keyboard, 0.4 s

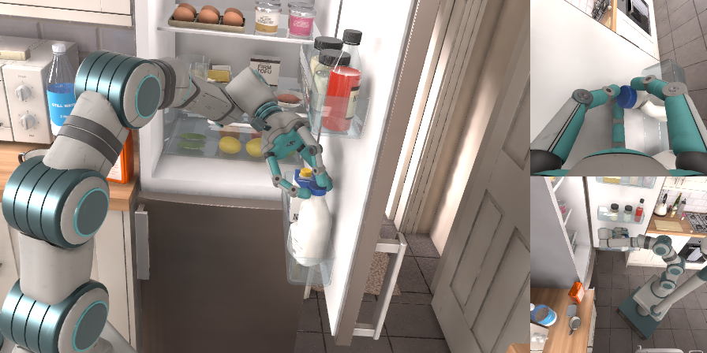R 157 479 853, 56 41 -72, -25 91 33, 31, tips 0 -8 179, 30 17 179, -29 17 179. Camera 723, 5 49 87, 100 -10 0

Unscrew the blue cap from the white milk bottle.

> x20 thumb 0 8 -4 index -8 -4 -4 middle 8 -5 -4
